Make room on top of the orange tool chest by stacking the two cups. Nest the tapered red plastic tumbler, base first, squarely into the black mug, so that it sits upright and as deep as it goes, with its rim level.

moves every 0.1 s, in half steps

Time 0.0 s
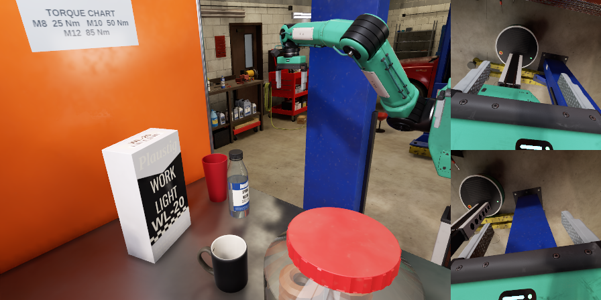C521 R565551549500600500430500572110e598504461 L646563415500600500430500571110e694526339

R504498499 L504498499
R494502488497498503500
R478510470492498506500
R464516451488496509500
R452522435485494511500
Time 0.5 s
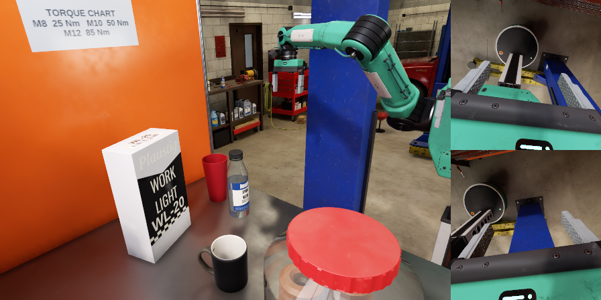C521 R558554541495600493428501570110e599504459 L646563415500600500430500571110e694526339

R443526427483492512500e509504479
R438528422480492516500e510502482 L504500501
R439528418479492518500e508504481
R440528416478492515500e504506482
R438528416478492515500e502508484
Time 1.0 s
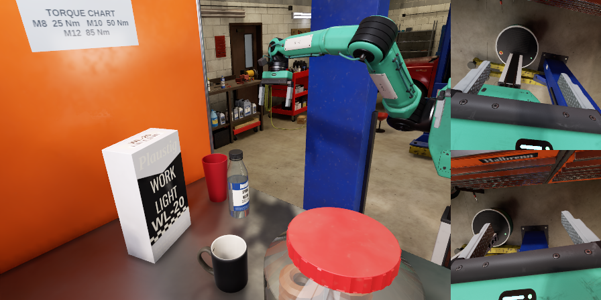C521 R540563518483595474423504564110e601505454 L646563416500600500430500571110e694526339

R436526415479492518500e501510486
R438526416479494518500e499510487
R438526416478492515500e494510492
R435526419478492515500e488512497
R434526423479494518500e485516501
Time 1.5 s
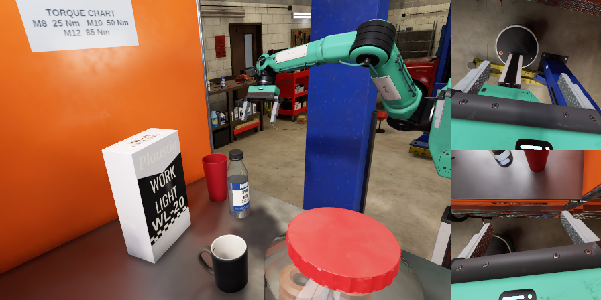C521 R521571495472584454418504557110e600508452 L646563415500600500430500571110e694526339

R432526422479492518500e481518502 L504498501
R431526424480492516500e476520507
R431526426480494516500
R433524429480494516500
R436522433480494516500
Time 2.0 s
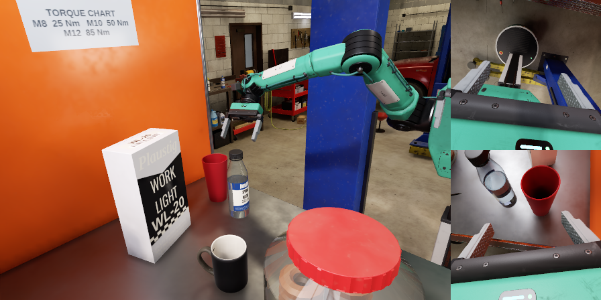C521 R501578474465570437413502550110e594513453 L646563415500600500430500571110e694526339

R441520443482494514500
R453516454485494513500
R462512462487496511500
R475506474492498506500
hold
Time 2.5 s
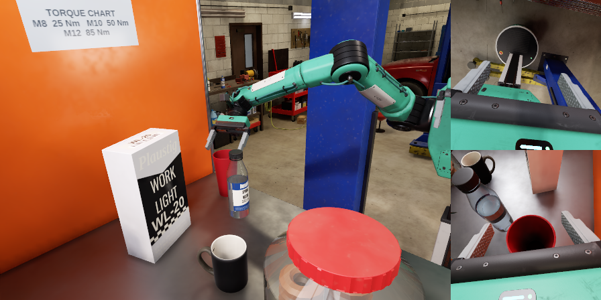C521 R490583463463559429411500546110e587519457 L646563416500600500430500571110e694526339

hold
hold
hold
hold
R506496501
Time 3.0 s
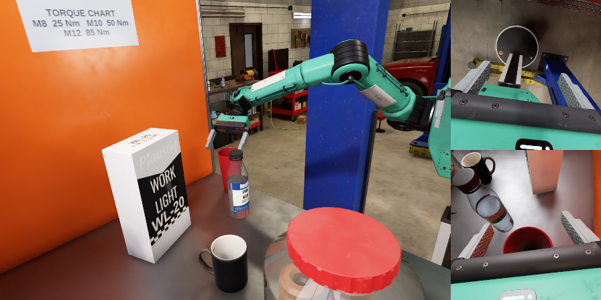C521 R490583463463559428411500546110e587519457 L646563415500600500430500571110e694526339

hold
hold
hold
R509514504
R515532508
R516540510
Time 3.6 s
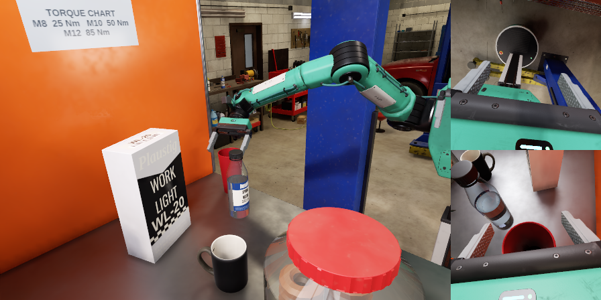C521 R492586464463559428411500546110e587520456 L646563415500600500430500571110e694526339

R514540511
R514538511
R512532509
R510526509
R508520508
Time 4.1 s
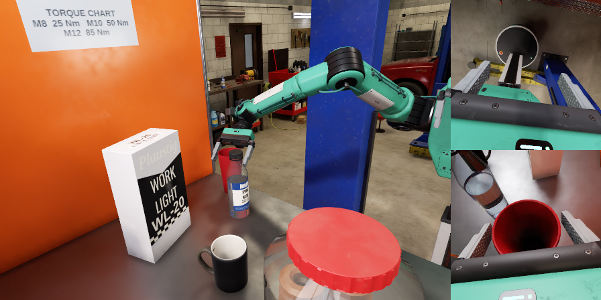C521 R494596467463559428411500546110e584524457 L646563416500600500430500571110e694526339

R507510504
hold
hold
R504496501500500500469
hold
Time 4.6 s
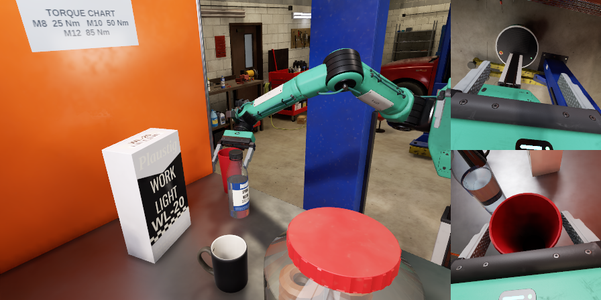C521 R494598467463559428411500546109e583525457 L646563415500600500430500571110e694526339

hold
hold
R504498499
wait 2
R497474493
R491448488
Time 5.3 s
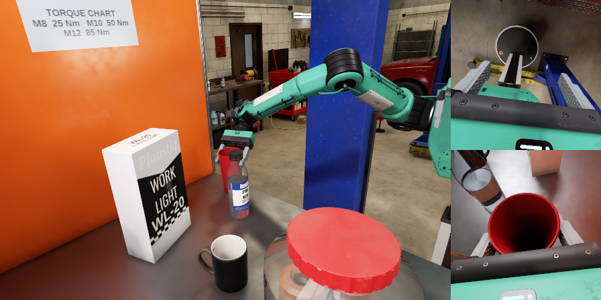C521 R494596467463559428411501546082e584524457 L646563416500600500430500571110e694526339

R487426485
R488414483500498502500
R485404476
R482402473
R481400467500498500500
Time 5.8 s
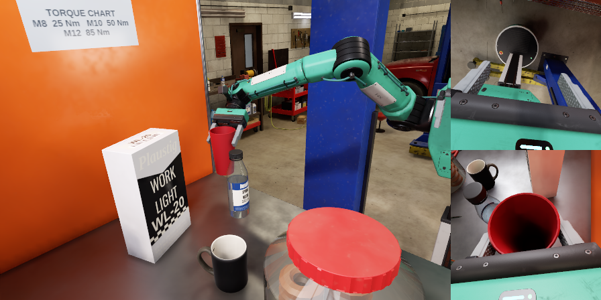C521 R488573461463559428411500545082e589517457 L646563416500600500430500571110e694526339

R482402465
R485404459
R486404454500498502500
R489406444
R490416436
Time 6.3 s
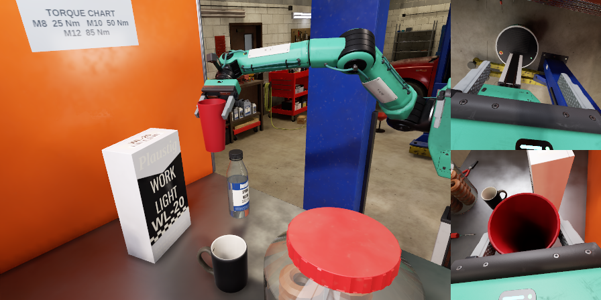C521 R483550451465559428410500544082e592512458 L646563415500600500430500571110e694526339

R493428424498498501500
R499442416
R505466407500498500500
R513488400
R519510400500498502500
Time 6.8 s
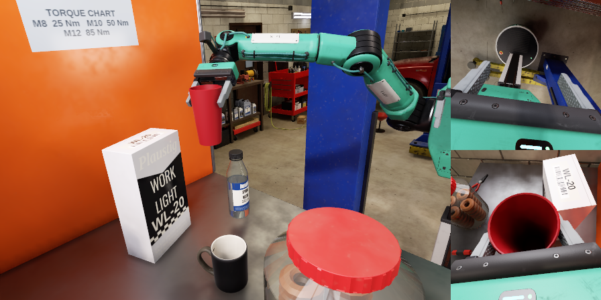C521 R482535428466559427409500542082e594514452 L646563416500600500430500571110e694526339

R523524403
R524534407
R523538409500498500500
R523544411
R521544412500498500500
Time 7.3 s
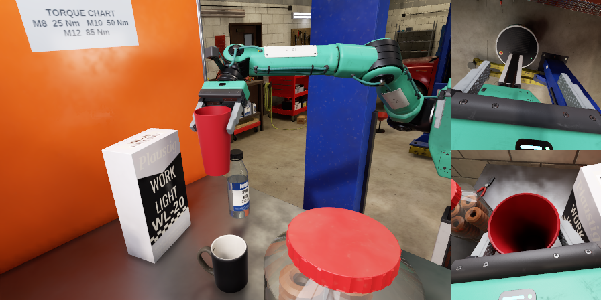C521 R487546398467559426409500541082e600520438 L646563415500600500430500571110e694526339

R521548412
R522550415500498500500
R520550425
R518548434500498502500
R515544446
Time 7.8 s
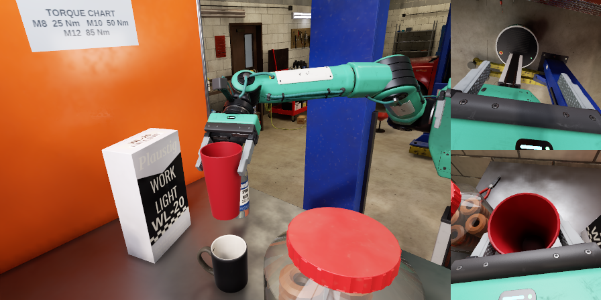C521 R491560375468559426408500539082e603530429 L646563415500600500430500571110e694525339

R512540456
R510534465
R508526473498498500500
R508514485
R505502497500500500500
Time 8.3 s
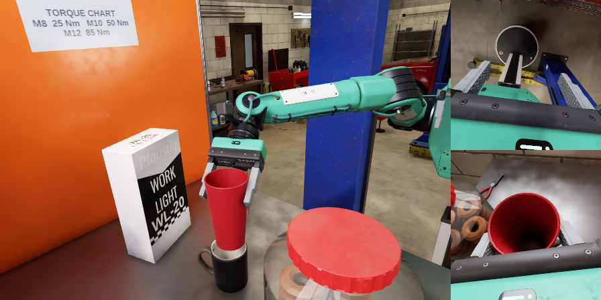C521 R493569366469559425408500538082e603535426 L646563415500600500430500571110e694525339

hold
hold
hold
hold
R497510503
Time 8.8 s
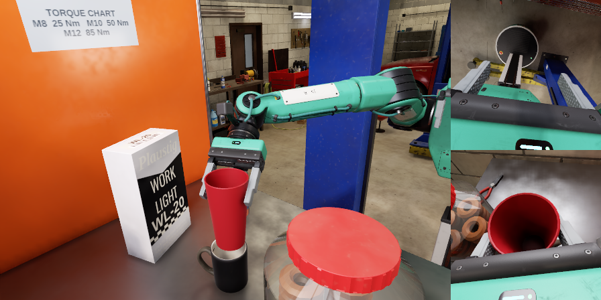C521 R493569366469559425408500539082e603535426 L646563415500600500430500571110e694525339

R493524504500500498500
R497532503
R501538502
R506536501
R508532502
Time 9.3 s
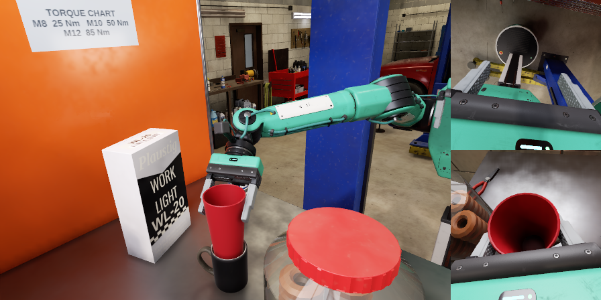C521 R491579366469559425408501538082e601539425 L646563415500600500430500571110e694525339

R506528501
R503526503
R503522503
R503520503
R506516501
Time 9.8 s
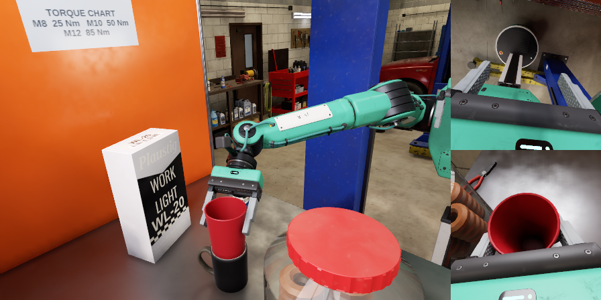C521 R491587366469559425408501538082e600543424 L646563415500600500430500571110e694525339

R506510501
R506504501
hold
R504504501
hold
R504504501500500500528
